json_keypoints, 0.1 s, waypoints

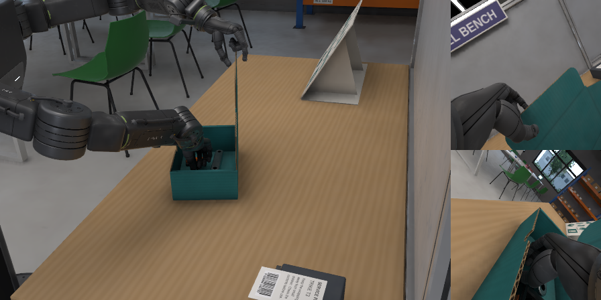R 556 10 16, 7 5 -100, 7 100 5, 16, tips 12 26 104, 18 54 106, 4 54 105, -10 54 102, -23 56 92. L 670 56 288, 29 -31 -91, -88 29 -38, 19, tips 13 -17 104, 13 -61 105, 5 -36 62, -8 -34 56, -18 -33 50. Base. Camera 686 -1084 664, -4 88 -48, 100 2 -4
{"right": {"points": [547.7, 4.8, 135.6, 555.1, -7.4, 15.1, 557.7, 28.0, 16.9], "thumb": [12.5, 25.7, 104.3], "index": [17.5, 53.9, 105.8], "middle": [3.6, 53.8, 105.0], "ring": [-10.2, 54.4, 102.0], "little": [-23.1, 56.1, 91.9]}, "left": {"points": [636.3, 93.7, 397.1, 653.5, 62.1, 281.0, 687.5, 50.9, 295.5], "thumb": [12.8, -17.5, 104.1], "index": [12.7, -61.1, 105.3], "middle": [5.0, -36.4, 62.5], "ring": [-8.0, -34.0, 55.6], "little": [-18.0, -33.0, 50.3]}, "base": [0.0, 0.0, 0.000]}

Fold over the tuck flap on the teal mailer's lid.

{"right": {"points": [547.2, 4.6, 130.3, 554.2, -8.0, 9.7, 557.4, 29.1, 11.8], "thumb": [14.2, 22.9, 105.3], "index": [17.5, 54.2, 105.0], "middle": [3.6, 53.1, 105.2], "ring": [-10.2, 54.3, 102.0], "little": [-23.1, 56.8, 91.8]}, "left": {"points": [637.9, 93.4, 397.1, 657.8, 61.1, 282.2, 684.6, 52.0, 293.5], "thumb": [12.8, -22.2, 104.1], "index": [12.8, -54.6, 105.3], "middle": [4.9, -36.7, 61.9], "ring": [-8.5, -34.0, 55.4], "little": [-17.4, -33.0, 50.1]}, "base": [0.1, 0.0, 0.000]}
